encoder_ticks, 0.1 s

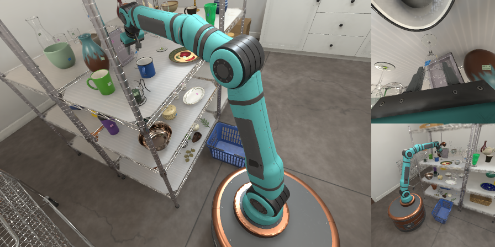R joints 19 18 72 -2 58 3, 904 -301 1050, 50 -20 -84, 38 93 0, 45. Camera 159 390 1450, 39 -57 -73, -88 -46 -11
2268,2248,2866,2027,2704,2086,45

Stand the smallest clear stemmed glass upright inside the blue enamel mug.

2267,2249,2854,2028,2717,2085,36
